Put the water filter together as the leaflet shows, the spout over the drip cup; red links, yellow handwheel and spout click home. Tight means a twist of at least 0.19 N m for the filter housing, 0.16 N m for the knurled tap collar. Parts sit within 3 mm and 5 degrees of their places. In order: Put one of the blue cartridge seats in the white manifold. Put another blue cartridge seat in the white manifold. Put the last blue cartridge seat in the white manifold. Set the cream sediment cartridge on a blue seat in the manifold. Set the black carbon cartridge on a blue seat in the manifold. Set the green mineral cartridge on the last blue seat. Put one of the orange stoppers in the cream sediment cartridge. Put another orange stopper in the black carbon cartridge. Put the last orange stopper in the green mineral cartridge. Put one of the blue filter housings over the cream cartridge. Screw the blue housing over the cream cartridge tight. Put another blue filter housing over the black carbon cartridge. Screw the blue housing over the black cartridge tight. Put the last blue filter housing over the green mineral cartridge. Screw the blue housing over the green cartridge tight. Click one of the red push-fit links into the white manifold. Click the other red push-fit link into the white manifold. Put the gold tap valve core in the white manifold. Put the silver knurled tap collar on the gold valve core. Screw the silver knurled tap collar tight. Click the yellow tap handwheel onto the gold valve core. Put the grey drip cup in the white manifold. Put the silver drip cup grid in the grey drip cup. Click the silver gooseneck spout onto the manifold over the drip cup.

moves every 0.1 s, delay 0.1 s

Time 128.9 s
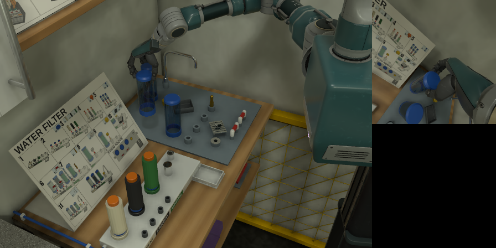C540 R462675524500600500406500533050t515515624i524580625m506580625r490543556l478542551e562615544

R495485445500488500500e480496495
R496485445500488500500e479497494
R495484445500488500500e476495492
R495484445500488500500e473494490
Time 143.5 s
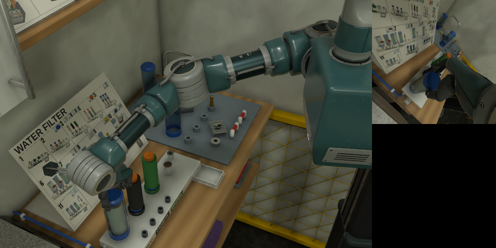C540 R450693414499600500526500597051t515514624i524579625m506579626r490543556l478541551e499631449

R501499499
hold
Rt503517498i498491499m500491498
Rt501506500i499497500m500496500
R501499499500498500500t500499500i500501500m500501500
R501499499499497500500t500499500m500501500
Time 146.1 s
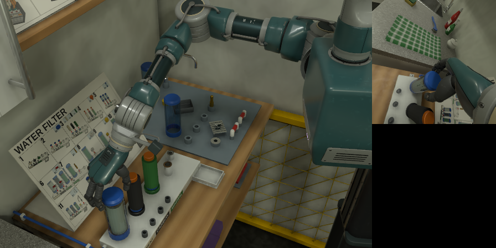C540 R450693414500600501435501424067t515505624i523588626m506588625r490540566l478539559e505613498

R500500499500471501500
R501500499500471501500e502540499
R501500499500468500500e503549493
R501500500500460500500
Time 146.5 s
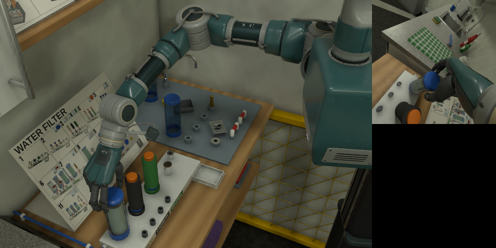C540 R450692414500600501471501404068t515505624i523588626m506588625r490540566l478539559e506627497

R501501499500453500500
R501500497500449501500
R502500497500447501500
R501499498501447500500
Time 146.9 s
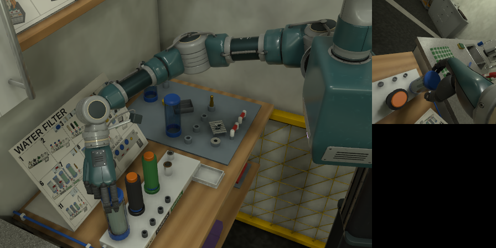C540 R450693414500600500528500404068t515505624i523588626m506588625r490540566l478539559e503634486

R502499498501451500500e487488428
R502498498501470500500
R501497500501489501500
hold
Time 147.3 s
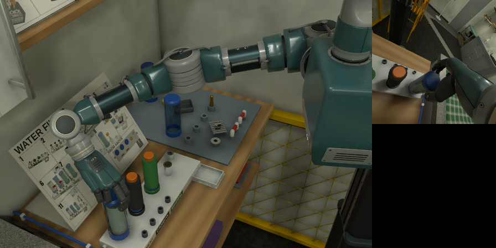C540 R450693413501600499580499440068t515505624i523588626m506588625r490540566l478539559e498631462

hold
hold
Ri500501500
Rt500505500i500496500m500495500
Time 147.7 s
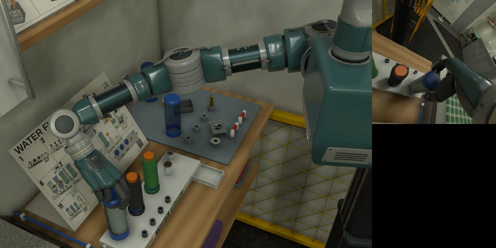C540 R450693414500600499580499441068t515505624i523588626m506588625r490540566l478539559e498631462

R502500499501502500500
R502500499501503500500t500505500m500495500
R502500500500503500500t500504500i500496500m500495500
R501500500500503501500t500504500i500496500m500495500
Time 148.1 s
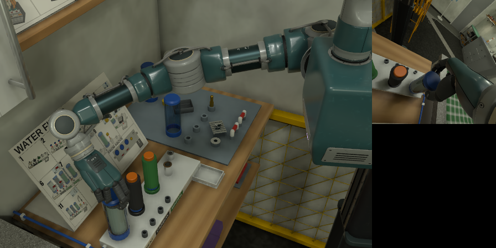C540 R450693414500600500579500439058t515510624i523584626m506582625r490540566l478539559e498631463

R502500499500504500500t500504500i500496500m500495500
R502499499500507500500t500499500i500496500m500501500
R501499500500513500500t501507500i500497500m500498500r500500499
R501500500500528500500t502515498i499495499m500494498r500500497l501500498
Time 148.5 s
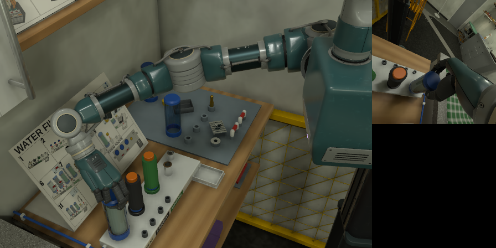C540 R450693414500600500573500432054t514511624i524581626m506581625r490540566l478539559e499631468

R501500500500544500500t502522497i499491499m500490498e511503555
R502500501499552500500t502520497r500500497l501501497
R502499500499552500500t501521497i499488499m500489498r500500497
R502499499499547500500t502520497r500500497l501500498e513488539
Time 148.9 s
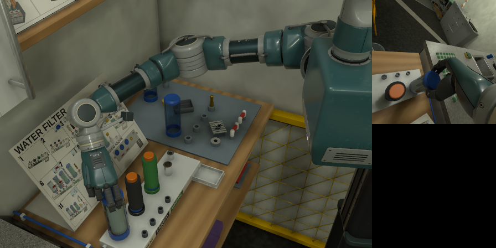C540 R450693414500600500520500402051t514515624i524581626m506580625r490540563l479539557e504632491

R502499498500541500500r500500497l500500498
R501499499500538500500e503473516
R501499499500536500500t504520497r500501497l500500498
R502499499500533500500e501481506
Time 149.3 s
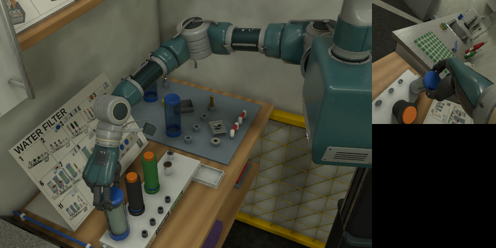C540 R450693414501600500468500405050t514514624i524580626m506579625r490540560l479540554e506625498

R502499498500532500500r500501498l500501498e501494503
R502499498501533500500
R502499498501535500500r500501498
R502499498501536500500
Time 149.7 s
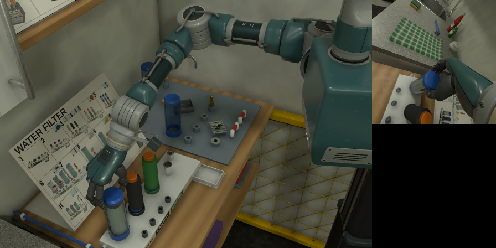C540 R450693414501600500423501436051t514514624i524580626m506579625r490541557l478541552e506620499

R502499498501542500500i498489498r499501499l500501499
R502499498501549500500
R501499497501553501500
R501499497501554500500e486511457
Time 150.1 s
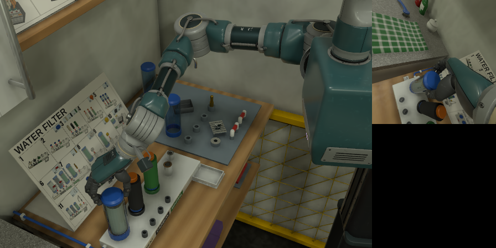C540 R450693414501600499400501494051t515514625i524580625m506579625r490542556l478542551e503626491

R501499498501554500500
R501499498502554500500
R501499498502554500500
R501499498501554499500e496514450
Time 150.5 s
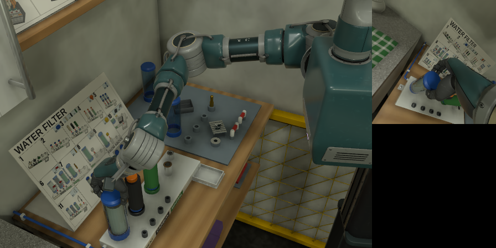C540 R450693414500600499418500558051t514514625i524580625m506579625r490542556l478542551e500630477

R501499498501554499500t504521496r500501500
R501500498501554499500e501506452
R501500498501554499500e501493453
R501500498501551500500e501484456
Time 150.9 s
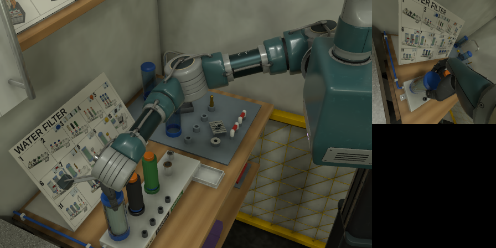C540 R450693414500600499482501598051t514514624i524580625m505579625r490543556l478542551e499635458

R501499498501534500500
R501499499500514500500
hold
hold
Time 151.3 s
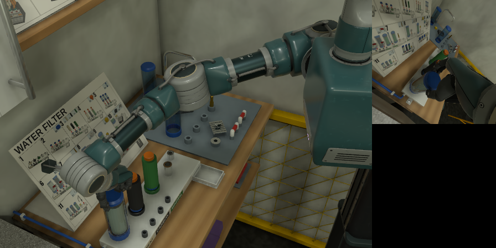C540 R450693414499600500531500595050t514514624i524580625m505579625r490543556l478542551e499631447

R501499499500499499500t504516498i499491499m501491498
R501499499500498499500t501506500i499496500m500497500
Rt500499500i500501500m500501500
R501499499500497500500i500501500m500501500
